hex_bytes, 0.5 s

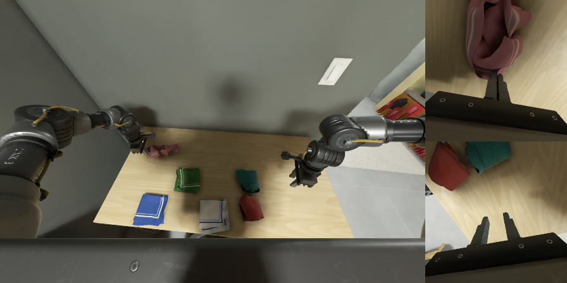R 340 572 238, 0 100 0, 26 0 97, 31. L -391 695 459, 0 100 2, 2 2 -100, 2. Base. Head 0 52. Camera 1504, 0 79 61, 100 0 0

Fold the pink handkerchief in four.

800800800800800800B7396C7833B27DD7FE869FFF800800800800800
